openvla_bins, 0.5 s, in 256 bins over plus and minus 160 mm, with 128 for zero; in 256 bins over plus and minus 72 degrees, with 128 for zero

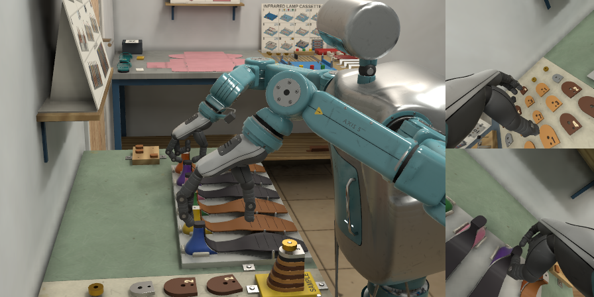R -95 40 1536, -2 95 32, -100 1 -9, 13, tips 18 27 107, 17 65 108, 6 45 63. L -5 105 918, -2 95 32, 99 -2 12, 80, tips 15 1 125, 24 -94 125, 7 -94 125. Base. Camera 602, 2 -95 -32

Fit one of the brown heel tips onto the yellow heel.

127 126 128 128 128 128 42 128 127 127 128 131 128 128 126 134 128 128 128 128 128 128 213 128 128 128 128 128 128 128 128 128 128 128 128
